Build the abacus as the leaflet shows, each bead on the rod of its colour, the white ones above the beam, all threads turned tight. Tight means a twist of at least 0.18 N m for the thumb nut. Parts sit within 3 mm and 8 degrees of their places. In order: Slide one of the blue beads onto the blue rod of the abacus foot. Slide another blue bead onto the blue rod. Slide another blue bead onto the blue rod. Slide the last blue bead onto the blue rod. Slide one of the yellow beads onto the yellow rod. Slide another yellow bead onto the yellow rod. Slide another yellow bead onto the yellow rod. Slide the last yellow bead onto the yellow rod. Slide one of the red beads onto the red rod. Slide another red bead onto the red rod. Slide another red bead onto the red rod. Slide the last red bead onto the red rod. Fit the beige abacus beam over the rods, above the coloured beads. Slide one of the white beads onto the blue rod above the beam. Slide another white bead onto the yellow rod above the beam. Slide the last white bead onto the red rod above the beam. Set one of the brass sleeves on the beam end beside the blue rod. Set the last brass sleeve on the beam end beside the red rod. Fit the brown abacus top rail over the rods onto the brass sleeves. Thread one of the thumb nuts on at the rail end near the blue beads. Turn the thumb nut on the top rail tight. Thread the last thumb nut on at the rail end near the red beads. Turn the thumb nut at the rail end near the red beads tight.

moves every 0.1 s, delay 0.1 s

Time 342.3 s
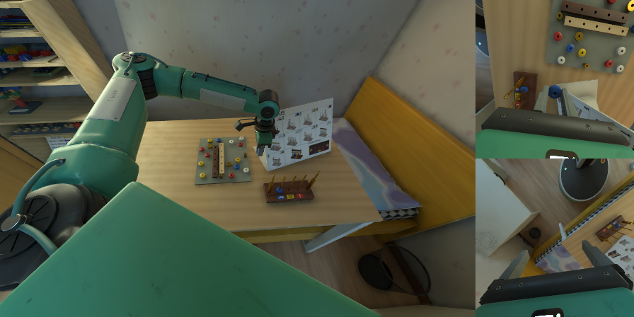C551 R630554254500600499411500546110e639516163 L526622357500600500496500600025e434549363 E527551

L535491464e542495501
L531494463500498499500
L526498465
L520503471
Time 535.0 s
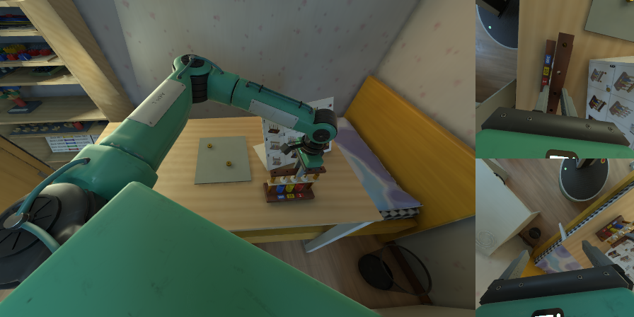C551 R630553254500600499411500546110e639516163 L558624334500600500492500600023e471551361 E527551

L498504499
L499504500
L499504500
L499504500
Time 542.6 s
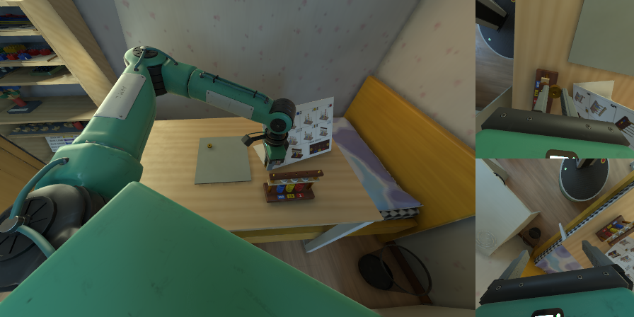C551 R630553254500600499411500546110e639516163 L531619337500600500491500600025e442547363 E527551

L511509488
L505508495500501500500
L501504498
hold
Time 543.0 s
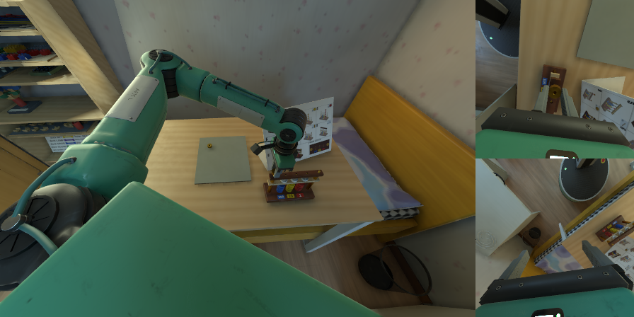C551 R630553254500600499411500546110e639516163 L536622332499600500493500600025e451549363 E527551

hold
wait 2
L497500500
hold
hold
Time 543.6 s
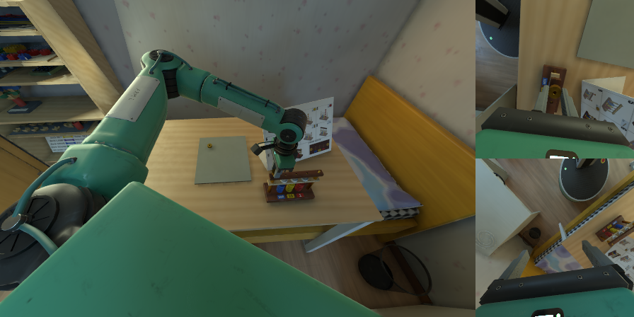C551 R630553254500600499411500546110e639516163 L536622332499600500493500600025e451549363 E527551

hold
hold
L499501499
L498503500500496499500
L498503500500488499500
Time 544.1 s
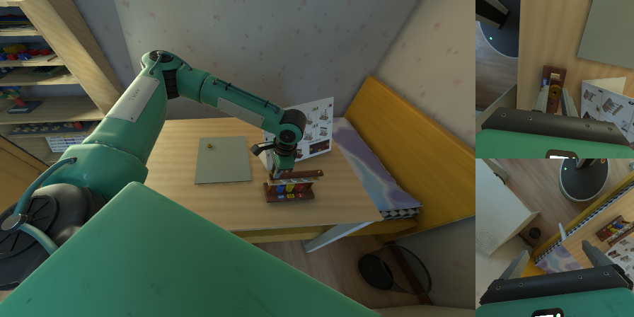C551 R630553254500600499411500546110e639516163 L536623332500600500492500600025e451549363 E527551

L498501500500483500500
L499501499500482500500e502500500
L499501499500477500500
L498500500500469500500
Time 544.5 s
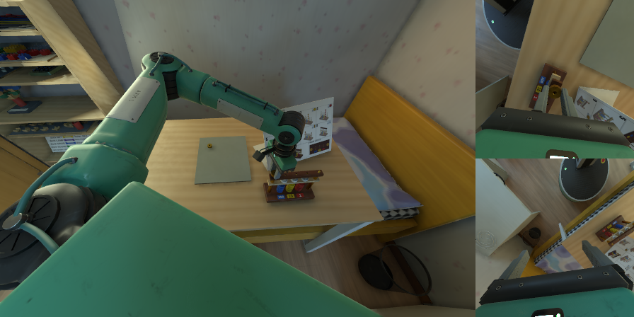C551 R630553254500600499411500546110e639516163 L536624332500600500466500594025e451550364 E527551

L498499500500464500500e500500500
L498499500500462500500
L498500500501470500500
L498501500501486500500
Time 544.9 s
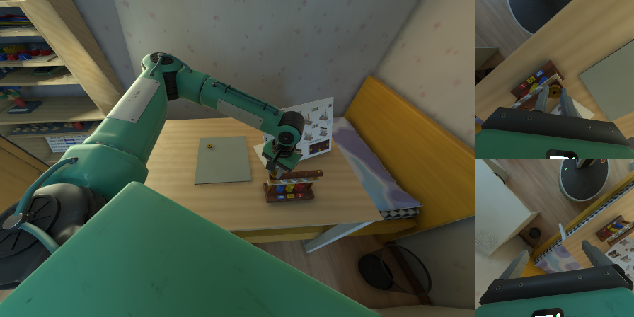C551 R630553254500600499411500546110e639516163 L536625332500600500423500564024e451550364 E527551

L498502500500497500500
L498503500
L498503500500500500500
L498502500
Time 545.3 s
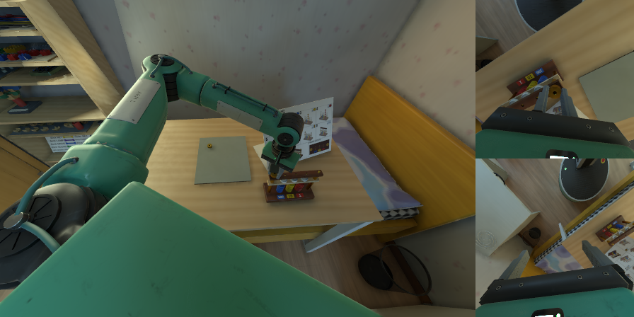C551 R630553254500600499411500546110e639516163 L536626332500600500419500559024e451551364 E527551

L498503500
L498504500
L499499500500500500500
hold
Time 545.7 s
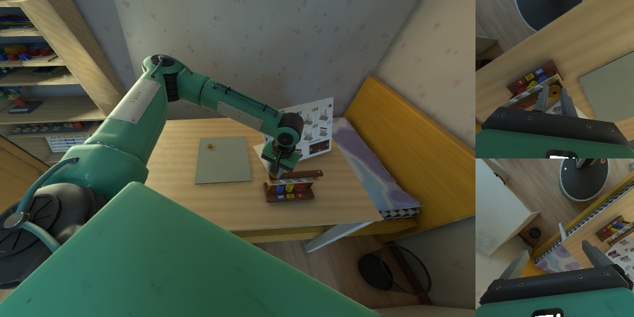C551 R630553254500600499411500546110e639516164 L536626333500600500419500558024e451552364 E527551

hold
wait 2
L498499500
L498499500500506500500
L498499500500525500500
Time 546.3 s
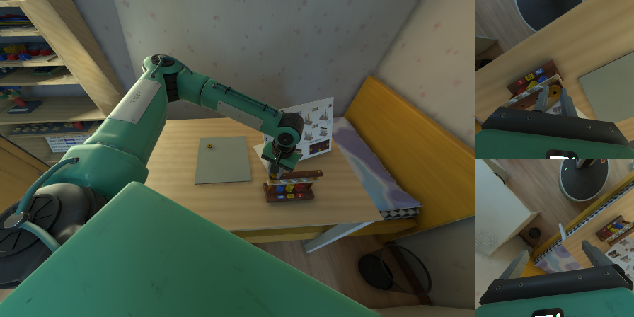C551 R630553254500600499411500546110e639516163 L536626332500600499419500558024e451552364 E527551

L498499499500543500500
L499499499500549500500e502498500
L499499499500550500500
L499499499500550500500
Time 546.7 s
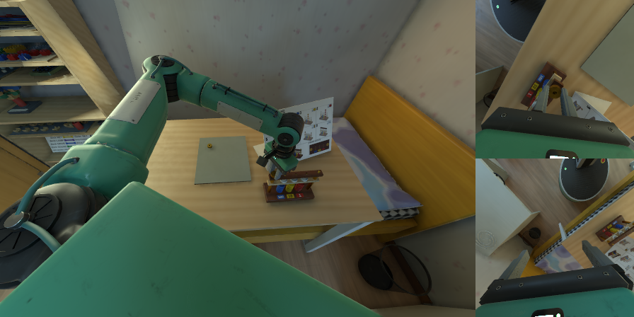C551 R630553254500600499411500546110e639516163 L536626332500600500460500592024e451551364 E527551

L499500499500550500500e501498500
L499500499500550500500
L499500499500550500500
L499500499500550500500e502499500
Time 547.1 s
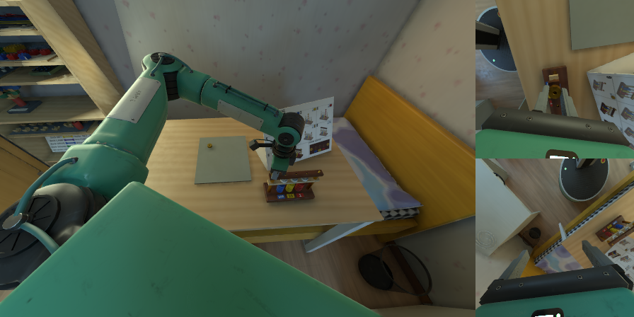C551 R630553254500600499411500546110e639516163 L536625332500600500535500594024e451550364 E527551

L499500499500550500500
L499500498500550500500
L498500498500550500500
L498500498499550500500e500498500
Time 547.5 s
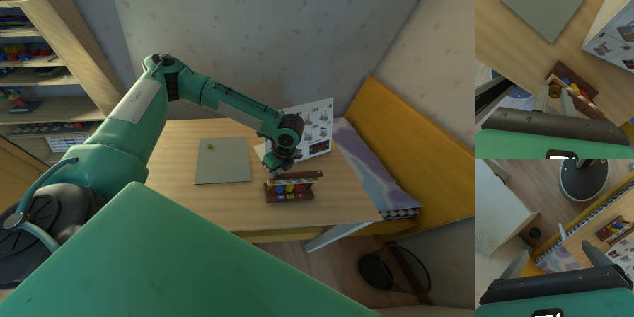C551 R630554254500600499411500546110e639517163 L536626332500600500590500544024e451551364 E527551

L498500498499550501500
L498500498500550501500
L498500498500551500500
L498500499499551501500e501499500
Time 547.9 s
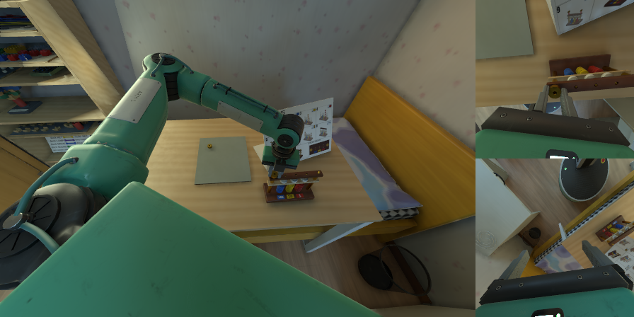C551 R630554254500600499411500546110e639517163 L536626332500600500596500470024e451551363 E527551

L498500499499550501500
L497500499500550500500
L497500498500550500500e500500500
L497500499500550501500
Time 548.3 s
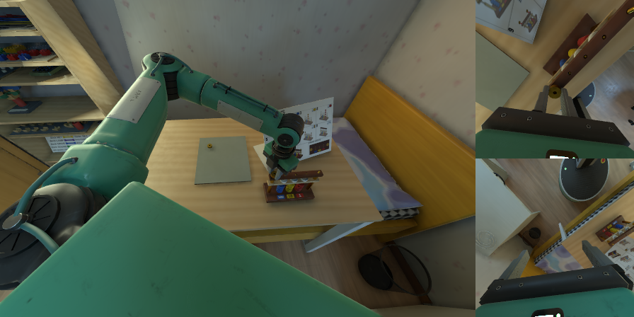C551 R630553254500600499411500546110e639517163 L536626332500600500548500412024e451550363 E527551

L497500499500544501500
L497500499499525500500
hold
hold
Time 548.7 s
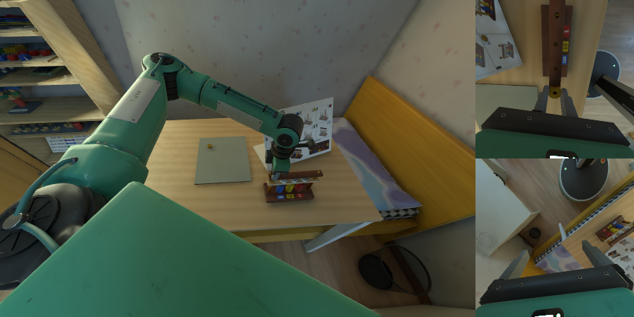C551 R630554254500600499411500546110e639517163 L536626332500600500491500400024e450550363 E527551

L498499499500500500500
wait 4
L499499499500500500500
hold
hold
hold
L498499499500500500510
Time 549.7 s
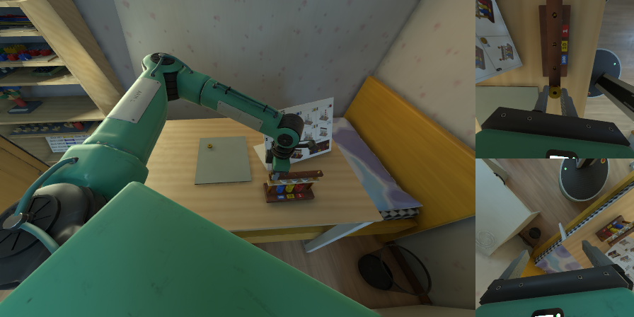C551 R630553254500600499411500546110e639517163 L536626332500600500489500401024e451551363 E527551

hold
L499499500
hold
L498500500500491500500
L498500499500471500500
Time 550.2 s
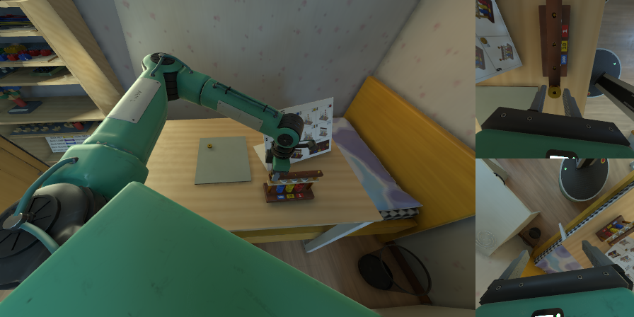C551 R630554254500600499411500546110e639517163 L536626332500600500489500401034e451550364 E527551

L498500499500455500500e501501500
L498500499500449500500
L499499499500448500500
L499499499500448500500e501501500
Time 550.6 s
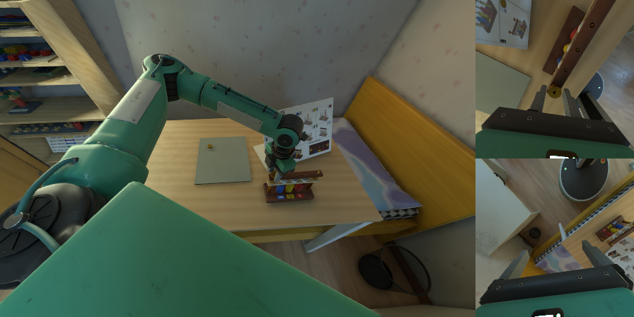C551 R630554254500600499411500546110e639517163 L536627332500600500546500411034e451551364 E527551

L499499500501449500500
L499499500501449500500
L498500499500448500500e500500500
L498499500500448500500
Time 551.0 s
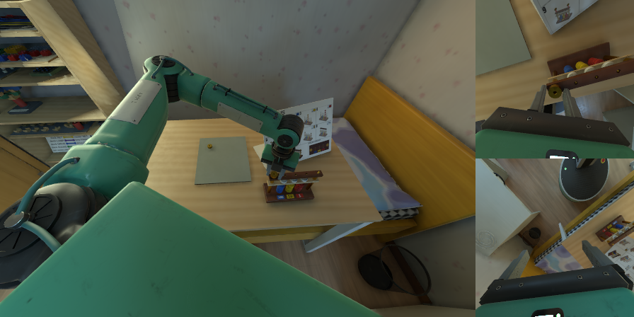C551 R630554254500600499411500546110e639517163 L536627332500600500595500470034e451552364 E527551

L499499500501448500500
L499499499501449500500
L499499499500449500500e501501500
L499499500500448499500
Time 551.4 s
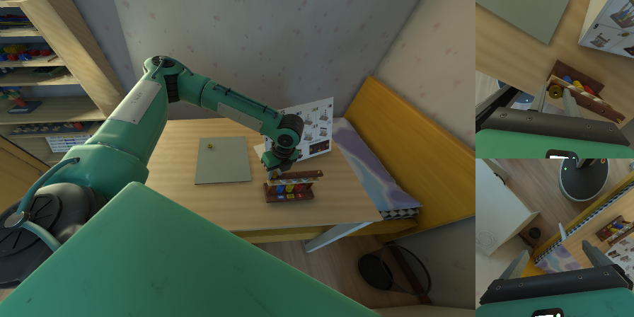C551 R630554254500600499411500546110e639517163 L536626332500600500589500546034e451552364 E527551

L499500500501448500500
L498500500500448500500e500502500
L499499500500449499500
L499499499500449500500
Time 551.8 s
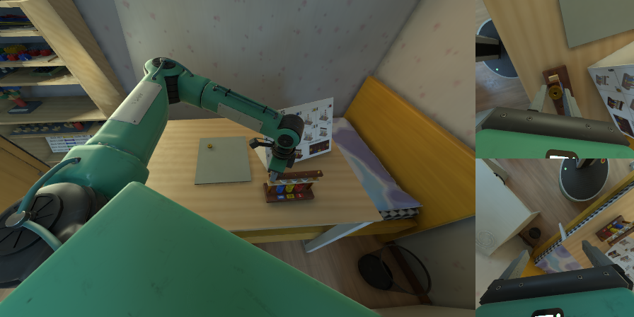C551 R630554254500600499411500546110e639517163 L536626332500600500530500595034e451553364 E527551

L499499499500448500500e501502500
L499499499500448500500
L499499500500449500500e501500500
L499500500501449500500
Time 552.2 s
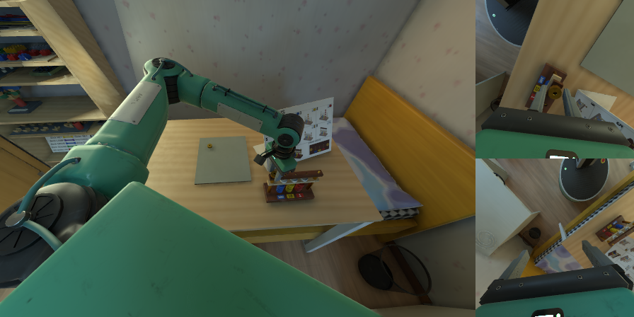C551 R630553254500600499411500546110e639517163 L536626332500600500454500589034e451554364 E527551

L499500499501448500500
L498500499500448499500e498503500
L498499500500448499500
L499499500500448500500
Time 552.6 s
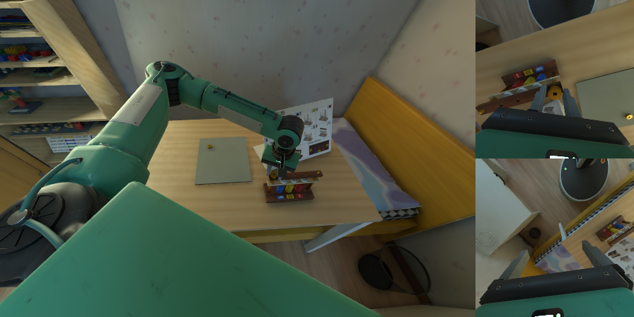C551 R630554254500600499411500546110e639517163 L536627332500600500405500530034e450555364 E527551

L499499499500449500500e501501500
L499499499500449500500
L499499499501457500500
L498499500501476500500
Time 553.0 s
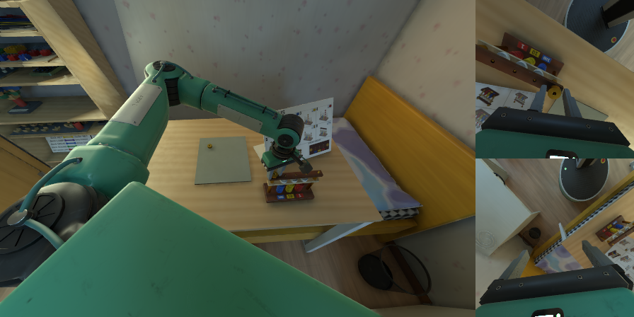C551 R630554254500600499411500546110e639517163 L536626332500600500411500454034e450555364 E527551

hold
hold
L499500499500501499466
hold
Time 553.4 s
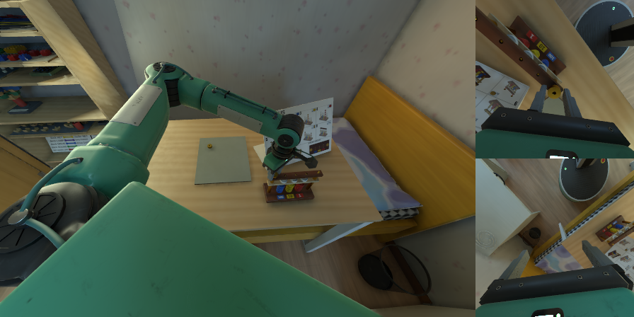C551 R630554254500600499411500546110e639517163 L536626332500600500423500436034e450556364 E527551

L499499500500500500500
hold
L498499499500508500500
L498499499500528500500e501496500
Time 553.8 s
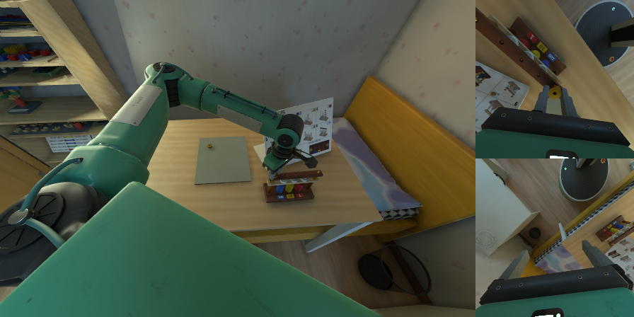C551 R630554254500600499411500546110e639517163 L536626332500600500423500436024e450556364 E527551

L498499499500545500500
L499499499500551500500
L499499499500552501500
Re499498502 L499499499500552501500e502497500
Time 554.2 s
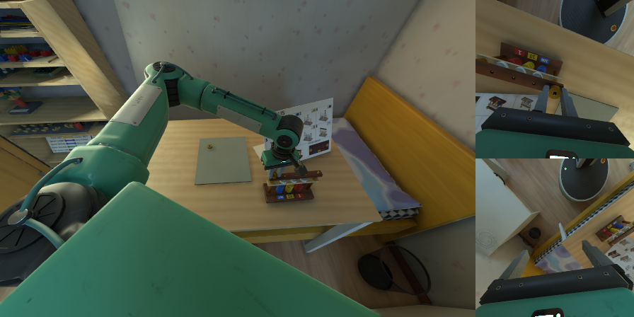C551 R630554254500600499411500546110e639517163 L536627332500600500401500489024e450556364 E527551

L499499499500552500500
L499499499500552500500
L499499499500552501500e502498500
L499499499500551501500
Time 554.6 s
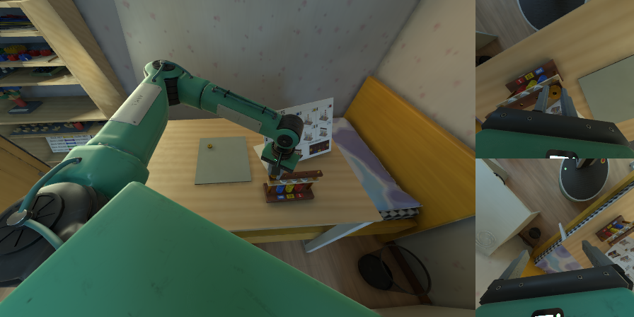C551 R630554254500600499411500546110e639517163 L536627332500600500422500563024e450555364 E527551

L499499499500551501500e503498500
L499500499500552500500
L499500499500552500500e501498500
L499500499500552501500
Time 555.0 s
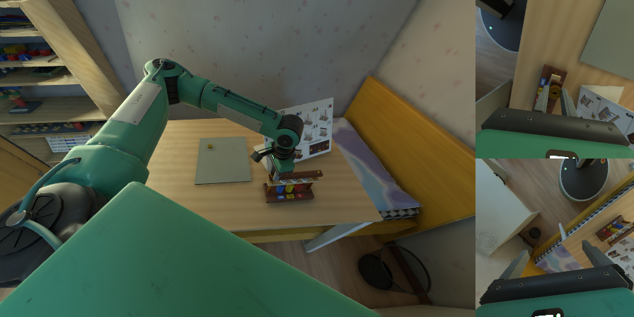C551 R630554254500600499411500546110e639517163 L536627332500600500489500599024e451554364 E527551

L499500499500552500500
L499500499499552500500e501496500
L499500499500552500500
L499500499500552500500
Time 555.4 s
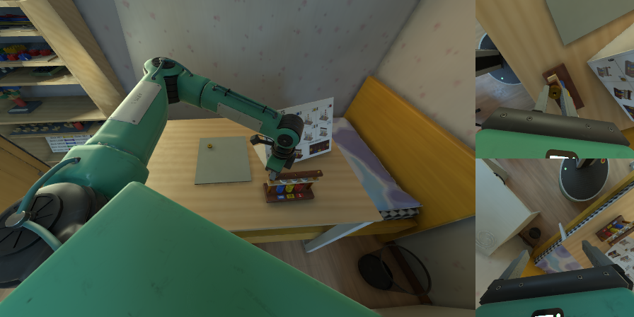C551 R630554254500600499411500546110e639517163 L536627332500600500563500578024e451553364 E527551

L499500499499551501500
L499500499499551500500
L499500499500552500500e500498500
L499500499500552500500
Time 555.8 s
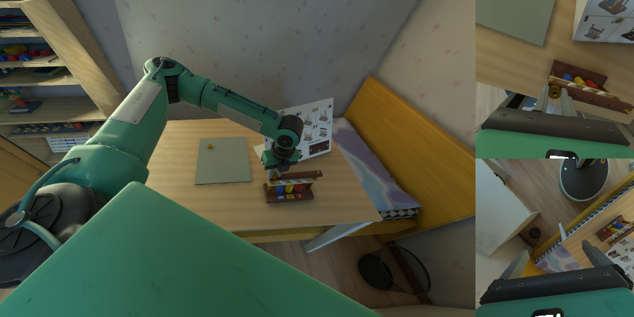C551 R630554254500600499411500546110e639517163 L536627332500600500599500511024e451553364 E527551

L499500499500552500500
L499500499500552500500e502499500
L498500499500551501500
L498500499500551501500
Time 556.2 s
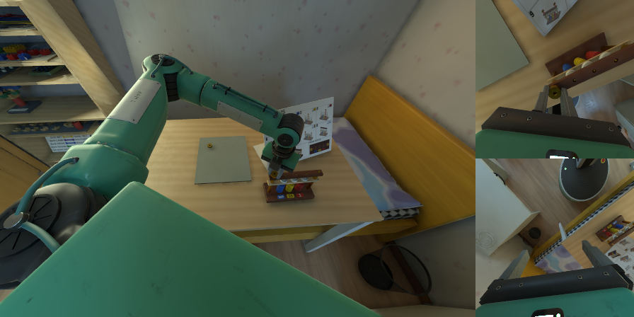C551 R630553254500600499411500546110e639516163 L536626332500600500578500437024e451551363 E527551

L498500499500552501500
L498500499500552501500e501498500
L498500499500544501500
L498500499500524501500
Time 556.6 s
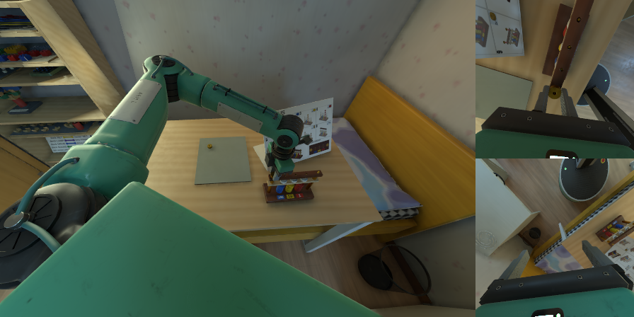C551 R630554254500600499411500546110e639517163 L536626332500600500511500401024e451551364 E527551

hold
hold
L498500499500500500510
hold
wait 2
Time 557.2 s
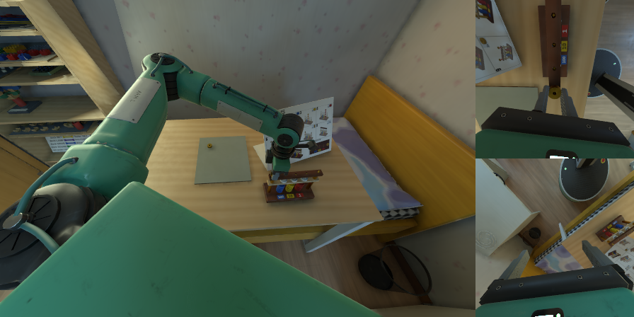C551 R630553254500600499411500546110e639516163 L536626332500600500489500401024e451551364 E527551

hold
L499499500
L499499500500498500500
L499499500500482500500
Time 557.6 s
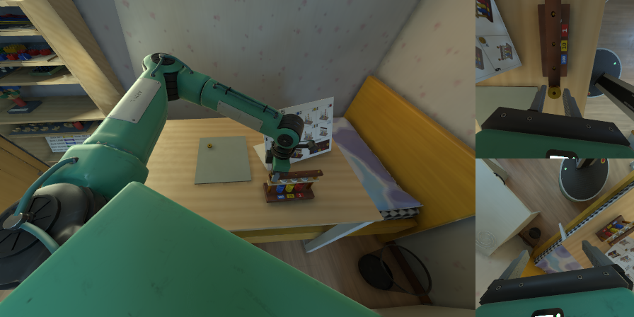C551 R630553254500600499411500546110e639516163 L536626332500600500490500401034e451551364 E527551

L499499500500462500500e501499500
L499499500500451500500
L499499499500448500500
L498499499501448500500e501501500
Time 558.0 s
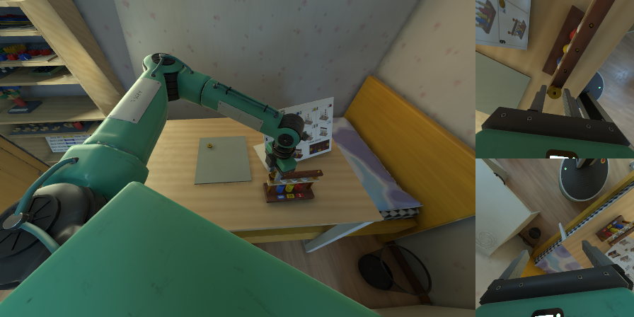C551 R630553254500600499411500546110e639516163 L536626332500600500546500411034e451551364 E527551

L498499500501449500500
L499499500500449499500
L499500500500448499500e500501500
L499500499500448500500
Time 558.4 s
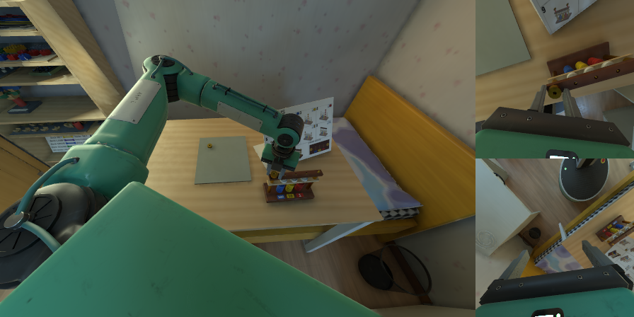C551 R630553254500600499411500546110e639516163 L536626332500600500595500469034e451552364 E527551

L499499499500448500500
L499499500501449500500e501501500
L499499500501449500500
L498499499500448500500
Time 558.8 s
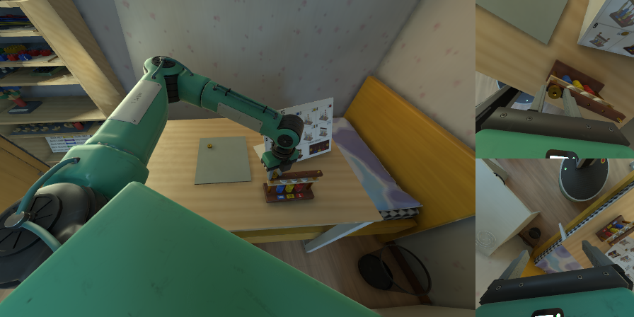C551 R630554254500600499411500546110e639516163 L536626332500600500589500545034e451552364 E527551

L498499500500448500500e500501500
L499500500500448500500
L499499499500449500500
L499499499500449500500e501500500
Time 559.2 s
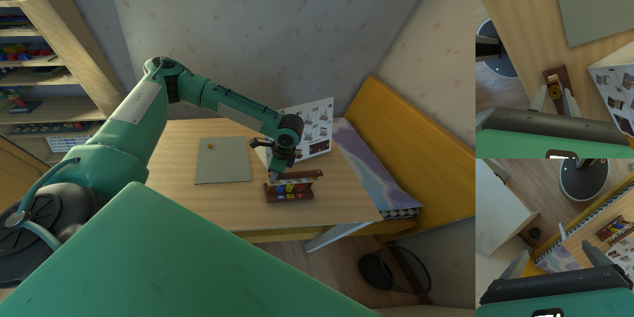C551 R630553254500600499411500546110e639516163 L536626332500600500530500595034e451553364 E527551

L499500500500448500500
L499500500501448500500
L498499500501448500500e500503500
L498499499500449499500
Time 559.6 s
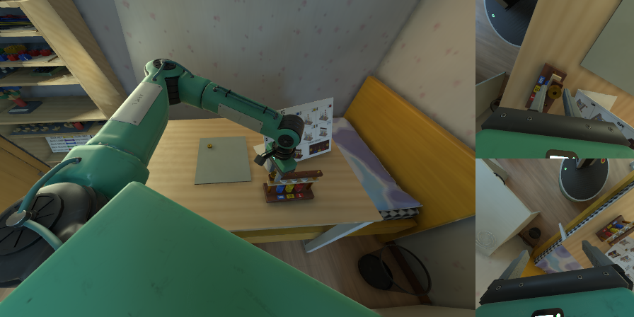C551 R630554254500600499411500546110e639517163 L536627332499600500454499589034e451554364 E527551

L498499499500449499500e499500500
L499499499500448500500
L499499499500448500500
L499500499500449500500
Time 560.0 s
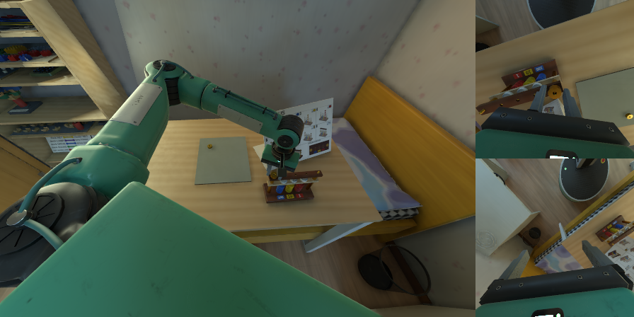C551 R630554254500600499411500546110e639517163 L536627332500600500405500530034e451555364 E527551

L499499500501449500500e501500500
L498500500501448500500
L498499500500449499500
L499499500500466499500
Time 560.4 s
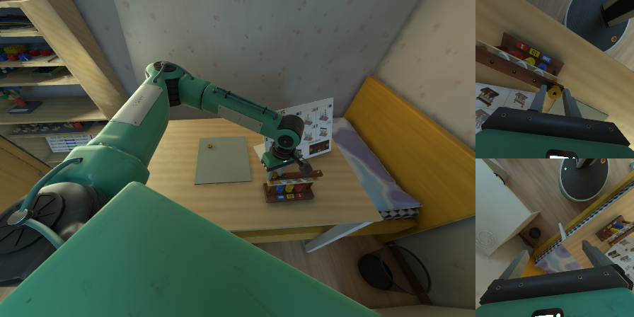C551 R630554254500600499411500546110e639517163 L536627332499600500411500454034e451556364 E527551

L499499499500487500500
hold
L499499499500500500466
hold
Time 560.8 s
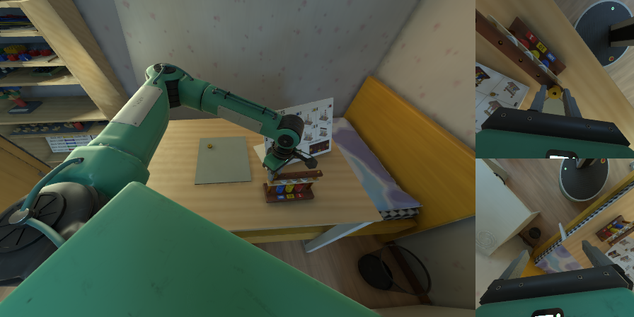C551 R630554254500600499411500546110e639517163 L536627332500600500423500437034e450557364 E527551

hold
hold
L499500500500502500500
L499500500500518500500e501496500
